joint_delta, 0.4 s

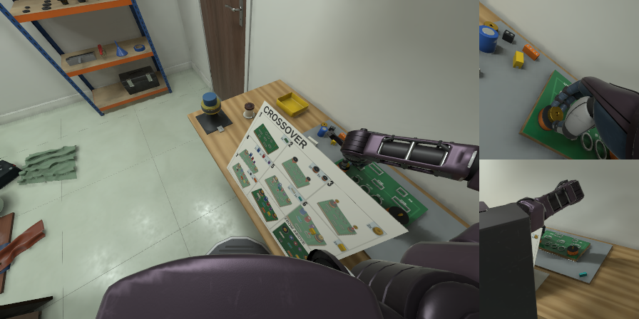R joints 97 71 -127 114 44 -79 125, 425 -393 64, 1 0 -100, 38 -93 0, 16, tips 4 27 103, 21 54 105, 4 56 105, -8 33 50, -18 33 44. Torso joints 664. Base. Camera 121 -3 571, 54 0 -84, 0 -100 0

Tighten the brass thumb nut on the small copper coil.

R506475491484539472551485t517528488i497484494m500483492r500501498l500501499 B500500500
